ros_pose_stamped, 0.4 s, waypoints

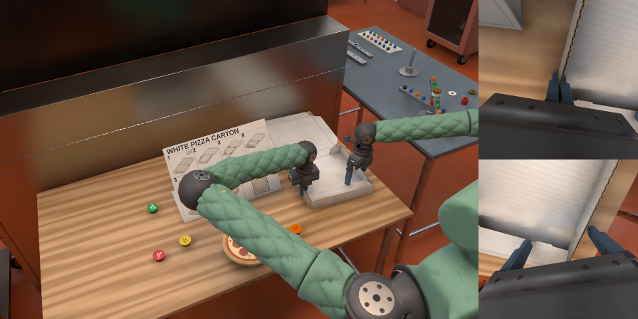R 757 -69 868, -1 7 -100, 54 -84 -6, 110. L 746 159 843, 0 0 -100, 6 -100 0, 2. Base. Camera -331 587 2023, 75 -12 -65, -22 -97 -6
right_pose: {position: {x: 0.7567, y: -0.0688, z: 0.8675}, orientation: {x: -0.960, y: -0.279, z: -0.005, w: 0.034}}
right_gripper: {position: 0.1100}
left_pose: {position: {x: 0.7465, y: 0.1592, z: 0.8427}, orientation: {x: 1.000, y: 0.029, z: -0.002, w: 0.002}}
left_gripper: {position: 0.0022}
base: {forward: 0.0000, left: 0.0000, turn_left: 0.000}

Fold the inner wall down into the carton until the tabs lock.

right_pose: {position: {x: 0.7688, y: -0.0843, z: 0.8611}, orientation: {x: -0.899, y: -0.437, z: 0.035, w: -0.017}}
right_gripper: {position: 0.1098}
left_pose: {position: {x: 0.7461, y: 0.1594, z: 0.8402}, orientation: {x: 1.000, y: 0.026, z: -0.002, w: 0.001}}
left_gripper: {position: 0.0000}
